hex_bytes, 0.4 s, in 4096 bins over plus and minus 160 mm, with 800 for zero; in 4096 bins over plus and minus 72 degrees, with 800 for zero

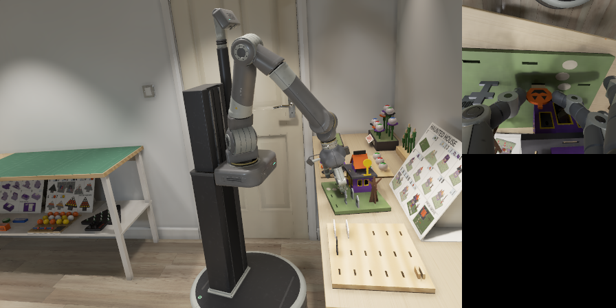R 375 591 1262, 23 97 6, 5 -8 100, 37, tips 0 -31 176, 30 103 172, 0 30 178, -30 106 172. Base. Camera 649, -4 31 95, 99 12 0

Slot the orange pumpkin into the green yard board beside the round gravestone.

8117FE849800800800D99800800800800800800800800800800800800800800800
